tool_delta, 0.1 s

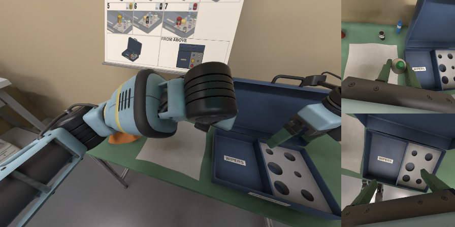R 330 268 174, -3 100 8, 98 1 18, 110. L 119 265 246, 31 80 51, 86 0 -51, 32. Base. Head 0 44. Camera 460, 0 69 72, 100 0 0

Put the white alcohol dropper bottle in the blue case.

R500501500500500500500 L500501500500500500494 B498471477
